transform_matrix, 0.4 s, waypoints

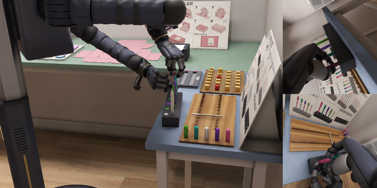R 495 -182 130, 0 0 -100, 23 -97 0, 20, tips 15 29 125, 23 64 126, 6 64 125, -10 41 62, -22 40 56. L 493 -182 67, 72 -64 -25, 67 75 0, 0, tips 17 -36 124, 18 -56 125, 6 -45 63, -10 -43 56, -22 -42 51. Base. Camera -205 -1308 615, 40 83 -39, 89 -45 -5
right matrix: 0.974 0.227 -0.005 0.495 0.227 -0.974 0.004 -0.182 -0.004 -0.005 -1.000 0.130; gripper: 0.020; thumb: 0.015 0.029 0.125; index: 0.023 0.064 0.126; middle: 0.006 0.064 0.125; ring: -0.010 0.041 0.062; little: -0.022 0.040 0.056
left matrix: -0.193 0.665 0.721 0.493 0.167 0.747 -0.644 -0.182 -0.967 -0.004 -0.255 0.067; gripper: 0.000; thumb: 0.017 -0.036 0.124; index: 0.018 -0.056 0.125; middle: 0.006 -0.045 0.063; ring: -0.010 -0.043 0.056; little: -0.022 -0.042 0.051
base: 0.000 0.000 0.000

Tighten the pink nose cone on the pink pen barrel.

right matrix: 0.484 0.875 -0.005 0.494 0.875 -0.484 0.003 -0.182 0.001 -0.006 -1.000 0.130; thumb: 0.015 0.030 0.125; index: 0.023 0.065 0.126; middle: 0.006 0.065 0.125; ring: -0.010 0.041 0.065; little: -0.021 0.039 0.059
left matrix: -0.191 0.665 0.722 0.493 0.169 0.747 -0.643 -0.182 -0.967 -0.001 -0.255 0.067; thumb: 0.020 -0.056 0.115; index: 0.020 -0.038 0.117; ring: -0.011 -0.044 0.056; little: -0.022 -0.042 0.050
